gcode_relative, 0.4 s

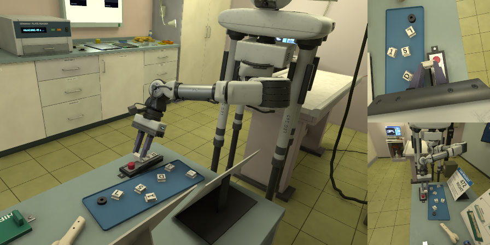R 704 -218 81, 44 -4 -90, -10 -100 0, 25. Camera 1306 279 552, -80 -44 -41, -52 85 8

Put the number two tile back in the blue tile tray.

G91 G1 X29.0 Y30.1 Z-5.6 A1.7 B22.0 C3.8 S19.0
